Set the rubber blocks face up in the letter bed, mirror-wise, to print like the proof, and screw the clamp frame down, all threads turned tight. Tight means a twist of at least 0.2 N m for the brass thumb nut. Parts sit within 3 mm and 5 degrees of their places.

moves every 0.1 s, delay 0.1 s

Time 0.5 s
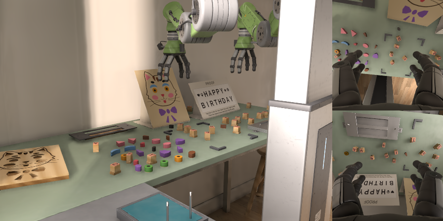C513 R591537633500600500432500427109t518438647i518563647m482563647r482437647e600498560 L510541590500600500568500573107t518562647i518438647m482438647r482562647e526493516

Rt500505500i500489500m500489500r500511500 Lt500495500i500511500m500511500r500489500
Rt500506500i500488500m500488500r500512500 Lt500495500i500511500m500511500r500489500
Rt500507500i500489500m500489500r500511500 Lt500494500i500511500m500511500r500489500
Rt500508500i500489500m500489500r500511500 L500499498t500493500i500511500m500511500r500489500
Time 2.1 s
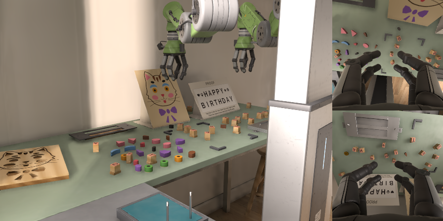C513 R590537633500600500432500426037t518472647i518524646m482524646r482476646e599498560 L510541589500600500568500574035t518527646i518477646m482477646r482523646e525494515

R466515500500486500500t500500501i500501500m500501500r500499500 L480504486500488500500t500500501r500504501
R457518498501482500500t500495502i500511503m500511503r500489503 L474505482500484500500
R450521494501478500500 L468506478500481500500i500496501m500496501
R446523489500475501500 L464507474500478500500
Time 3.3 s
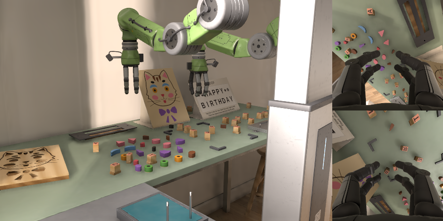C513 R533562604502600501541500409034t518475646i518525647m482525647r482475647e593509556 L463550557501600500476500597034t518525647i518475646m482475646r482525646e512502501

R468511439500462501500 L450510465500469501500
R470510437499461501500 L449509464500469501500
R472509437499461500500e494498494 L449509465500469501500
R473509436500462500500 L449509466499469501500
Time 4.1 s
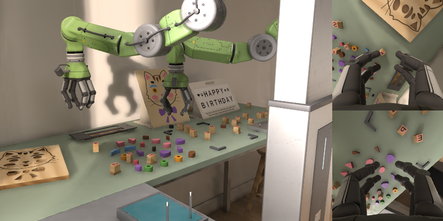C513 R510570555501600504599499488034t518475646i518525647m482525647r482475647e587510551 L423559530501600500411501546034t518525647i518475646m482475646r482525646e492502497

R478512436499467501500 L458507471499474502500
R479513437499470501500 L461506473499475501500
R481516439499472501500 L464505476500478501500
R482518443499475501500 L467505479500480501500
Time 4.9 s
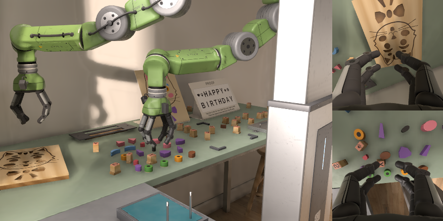C513 R493586506499600504577498563034t518475646i518525647m482525647r482475647e563508534 L391565508501600500402501482034t518525647i518475646m482475646r482525646e465488492

R500510494 L499499499
R501502499 L501498500
hold
R501499500
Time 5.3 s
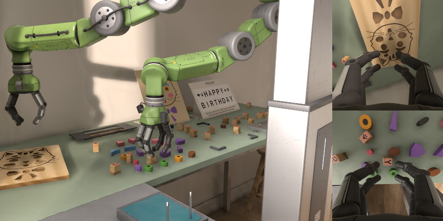C513 R492590503498600503575499566034t518475646i518525647m482525647r482475647e562508533 L390565507500600500402500479034t518525647i518475646m482475646r482525646e465487492

hold
hold
R501500501 L503498501
R502500502
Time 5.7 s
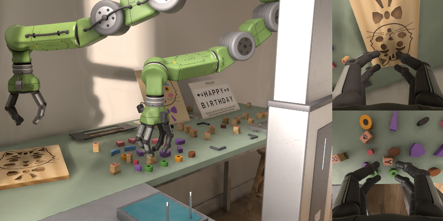C513 R492590503498600503575500566034t518475646i518525647m482525647r482475647e562508533 L390565507500600500402500479034t518525647i518475646m482475646r482525646e465487492

hold
hold
hold
R501500500 L502499500
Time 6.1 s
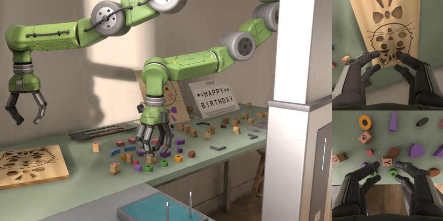C513 R493590504498600503575500566034t518475646i518525647m482525647r482475647e562508533 L390565508500600500402500479034t518525647i518475646m482475646r482525646e465487492

R501506500500501500500
R502511500500502500500
R502512500
R502509500
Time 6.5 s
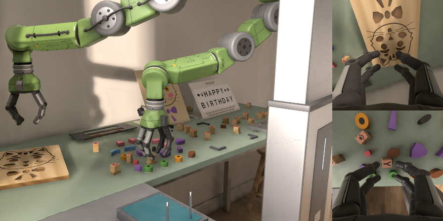C513 R493593504498600503576500565034t518475646i518525647m482525647r482475647e562508533 L390565508500600500402500479034t518525647i518475646m482475646r482525646e465487492

R502506500
R501501500
hold
hold
Rt500505500i500494500m500495500r500506500
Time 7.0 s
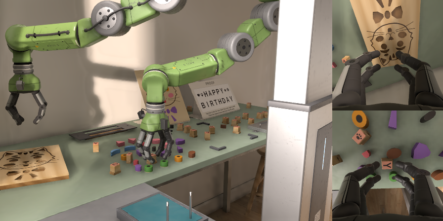C513 R493595503498600503576500565034t518475646i518525647m482525647r482475647e561509532 L390565508500600500402500479034t518525647i518475646m482475646r482525646e465487492

Rt500511500i500489500m500489500r500511500
Rt500504500i500497500m500497500r500503500
Rt500507497i500489496m500488496r500511496
Rt500515493i500476489m500478490r500522490
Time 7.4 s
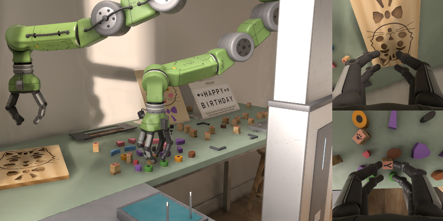C513 R493595504498600503576500565022t518481646i518519646m482518646r482482646e561509532 L390565508500600500402500479034t518525647i518475646m482475646r482525646e465487492

R502497501t500524488i500465481m500466482r500533482
R504482506500504500500t500524488m500473485
R507467512500510500500t500525488i500466482m500479488r500521488
R511459522500517501500
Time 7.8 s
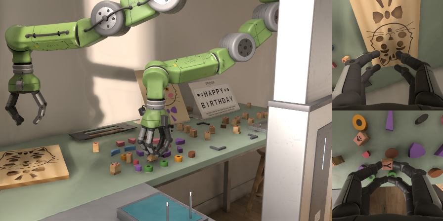C513 R494588506498600503580500560018t518483645i518517645m482505641r482495641e565509535 L390565508500600500402500479034t518525647i518475646m482475646r482525646e465487492

R516459533501523500500
R521467543501528499500
R524477550500532499500
R527487556500537499500
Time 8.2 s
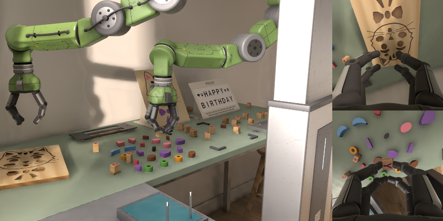C513 R501575523498600503597501526017t518483645i518517645m482505641r482495641e577510543 L390565508500600500402500479034t518525647i518475646m482475646r482525646e465487492

R529492560501540499500
R531498562501543499500
R531502563501545499500e527502512
R531506563501547499500e524502508
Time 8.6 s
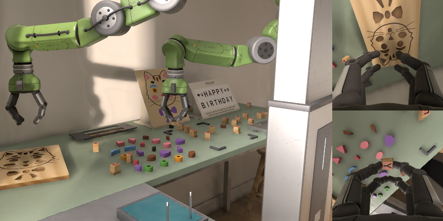C513 R513573548500600503594501466017t518483645i518517645m482505641r482495641e590512550 L390565508500600500402500479034t518525647i518475646m482475646r482525646e465487492

R532507562501548499500e521503505
R533509561501550499500e518504502
R534509561501551499500
R536509561501552499500
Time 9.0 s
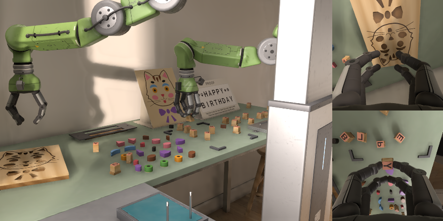C513 R524576571502600501557500418017t518483645i518517645m482505641r482495641e597513551 L390565508500600500402500479034t518525647i518475646m482475646r482525646e465487492

R537508560501552500500
R540507559501552500500
R543506557501552499500
R547505553501552499500
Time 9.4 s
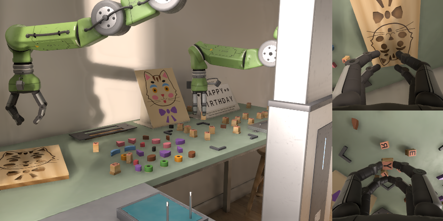C513 R539579596502600499486499401017t518483645i518517645m482505641r482495641e600515551 L390565508500600500402500479034t518525647i518475646m482475646r482525646e465487492

R551504548501551499500
R555502544501551499500
R559501540501551499500
R563500533500549499500
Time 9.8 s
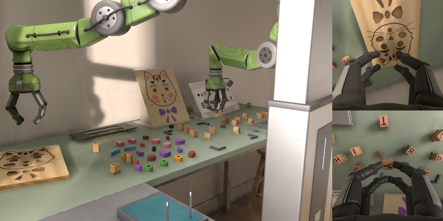C513 R563581617501600497417499444017t518484645i518517645m482505641r482495641e600517552 L390565508500600500402500479034t518525647i518475646m482475646r482525646e465487492

R566500528500548499500
R568500521501546499500
R569500513501545498500
R568499503500542498500
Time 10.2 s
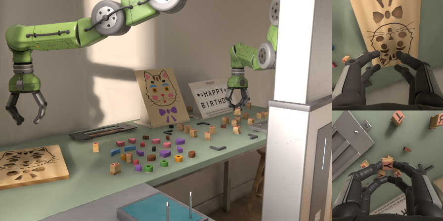C513 R590581627498600497400499507017t518484645i518517645m482505641r482495641e600518552 L390565508500600500402500479034t518525647i518475646m482475646r482525646e465487492

R566499493500540499500
R560499482500536499500
R553500475500533499500
R543505473500528499500
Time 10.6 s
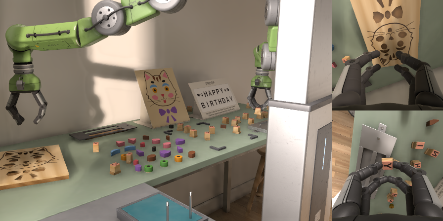C513 R615580621497600498417498556017t518484645i518517645m482505641r482495641e600518547 L390565508500600500402500479034t518525647i518475646m482475646r482525646e465487492

R533511475499522499500
R521513482499515499500
R511513490500509499500
R503514494500504499500
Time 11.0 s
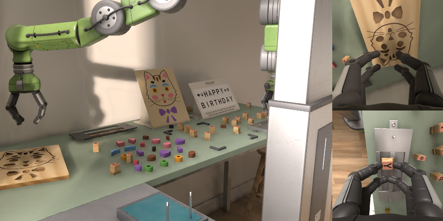C513 R624585614496600498433499574017t518484645i518517645m482505641r482495641e598519544 L390565508500600500402500479034t518525647i518475646m482475646r482525646e465487492

R499515495
R498511497
R499506498
hold
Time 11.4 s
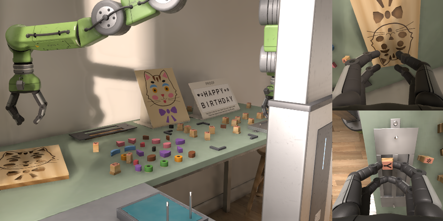C513 R623589612497600498434499575017t518484645i518517645m482505641r482495641e597520542 L390565508500600500402500479034t518525647i518475646m482475646r482525646e465487492

R500501499
hold
hold
R501502498
R501505497500500499500
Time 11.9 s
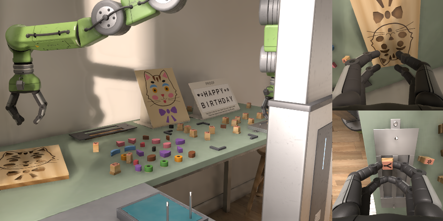C513 R623590612497600498434500575017t518484645i518517645m482505641r482495641e597520542 L390565508500600500402500479034t518525647i518475646m482475646r482525646e465487492

R500507498
R500507499
R499505498
R498504497
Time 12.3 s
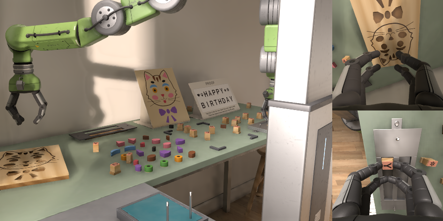C513 R623592611498600498434500575017t518484645i518517645m482505641r482495641e597520541 L390565508500600500402500479034t518525647i518475646m482475646r482525646e465487492

hold
hold
R500501499
hold
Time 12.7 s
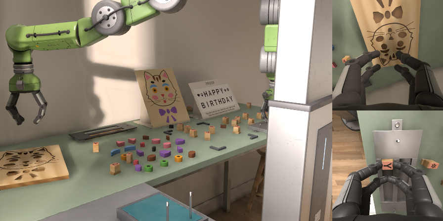C513 R622593611498600498434500575017t518484645i518517645m482505641r482495641e597520541 L390565508500600500402500479034t518525647i518475646m482475646r482525646e465487492

Rt500518492i500473487m500484491r500516491
Rt500506498i500490497m500494498r500506498
Rt500499500i500501500m500501500r500499500
Rt500499500i500501500m500501500r500499500
Rt500499500i500502500m500501500r500499500
Rt500498500i500501500m500502500r500498500
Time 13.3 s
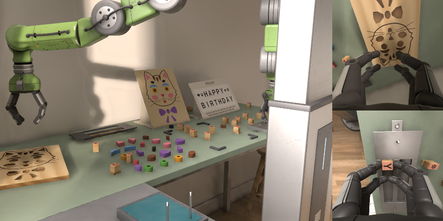C513 R622593611498600498434500575022t518481646i518519646m482507642r482493642e597520541 L390565508500600500402500479034t518525647i518475646m482475646r482525646e465487492

R501499500500500501500i500501500
R501492500
R502484501m500503501r500497501
R503478508i500501500m500508502r500492502
R505473517m500510503r500490503
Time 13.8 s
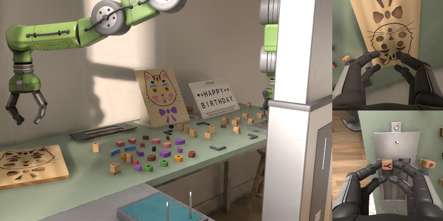C513 R622590611497600498434500575025t518480646i518520646m482509642r482491642e597520540 L390565508500600500402500479034t518525647i518475646m482475646r482525646e465487492

R507465525500500499500t500499500m500510503r500490503e509492521 Le499500500
R508459530501500498500t500499501i500501501m500507503
R508458531r500496502
R507461528501500499500t500499501m500502501
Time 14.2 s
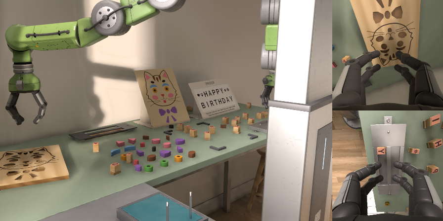C513 R624576620499600499434500575026t518479646i518521646m482520645r482481645e600517548 L390565508500600500402500479034t518525647i518475646m482475646r482525646e465487492

R506470522
R504481513m500501500r500499500
R502491506
hold
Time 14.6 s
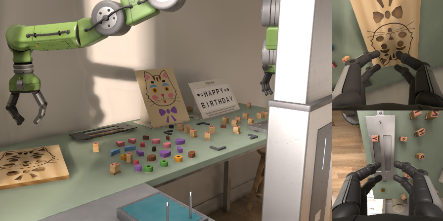C513 R626563630500600500434500575028t518478647i518522647m482521646r482479647e603514557 L390565508500600500402500479034t518525647i518475646m482475646r482525646e465487492

hold
hold
B503499502
B513496507
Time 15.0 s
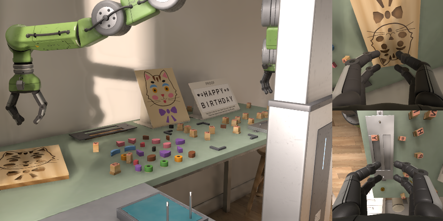C513 R626563630500600500434500575028t518478647i518522647m482522646r482478646e603514558 L390565508500600500402500479034t518525647i518475646m482475646r482525646e465487492

B526492515
B537489522
B543487525
B544487525
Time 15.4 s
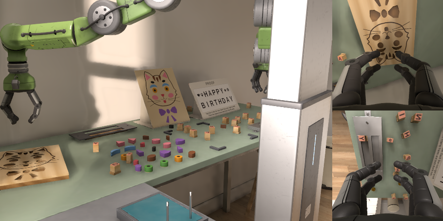C513 R614562642500600501430499572028t518478647i518522647m482522646r482478646e596514567 L385564508500600501403500474034t518525647i518475646m482475646r482525646e460487496

B539488522
B529491517
B516495510
hold
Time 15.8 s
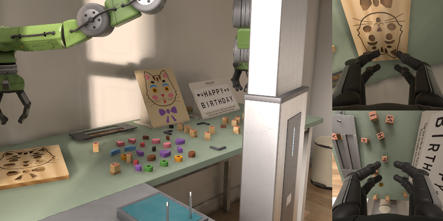C513 R597563659500600499426501568028t518478647i518522647m482522646r482478646e583514582 L375566512500600500405500469034t518525647i518475646m482475646r482525646e452487503

hold
hold
hold
hold
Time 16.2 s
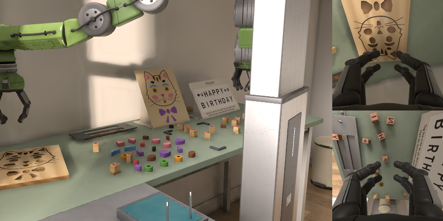C513 R598562657500600500426500567028t518478647i518522647m482522646r482478646e582514583 L376565509500600501405500469034t518525647i518475646m482475646r482525646e451487503

hold
hold
hold
hold
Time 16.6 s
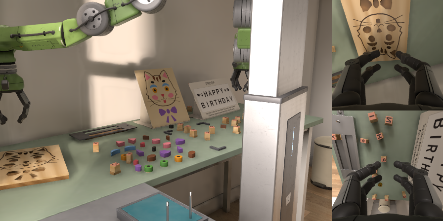C513 R596563658500600500426500567028t518478647i518522647m482522646r482478646e582514583 L375565511500600500405500469034t518525647i518475646m482475646r482525646e451487503

hold
R501501500
R500506501e500505501 L501505501e499504501
R500513501e500514501 L501513501e499512501
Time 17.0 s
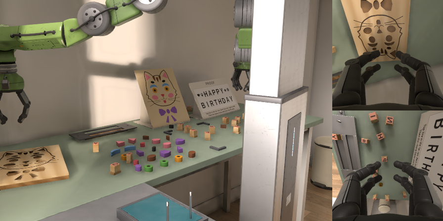C513 R597563658500600500426500567028t518478647i518522647m482522646r482478646e582514583 L376565510500600500405500469034t518525647i518475646m482475646r482525646e451487503

R500521500e500520500 L501521500e499518500
R501526499e500523499 L501525500e498520500
R501526499e500524500 L501525499e498521500
R501524499e500524500 L501523499e499522500
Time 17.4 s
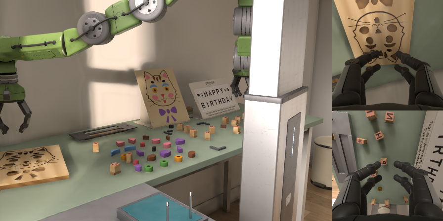C513 R597573658500600500426500567028t518478647i518522647m482522646r482478646e582521583 L376575511500600500405500469034t518525647i518475646m482475646r482525646e451494503

R501521500e500522501 L501520499e499522500
R501519500e500521501 L501518500e500522500
R501513500e500518501 L501513500e501521500
R501506500
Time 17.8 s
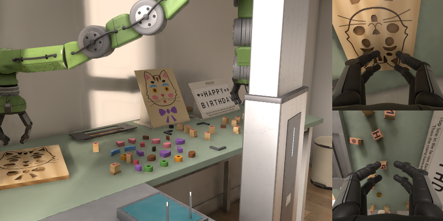C513 R597582658500600500426500567028t518478647i518522647m482522646r482478646e582532583 L376584510500600500405500469034t518525647i518475646m482475646r482525646e451506503

hold
hold
hold
hold
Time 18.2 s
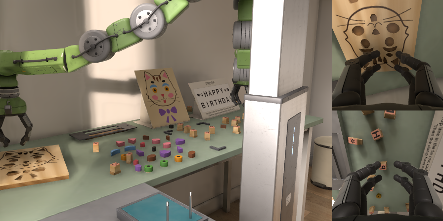C513 R597582658500600500426500567028t518478647i518522647m482522646r482478646e582533583 L376584510500600500405500469034t518525647i518475646m482475646r482525646e451507503

R495494503500490500500t500498500i500502500m500502500r500498500
R489487507500478500500
R482479511500465500500
R477474515500456500500
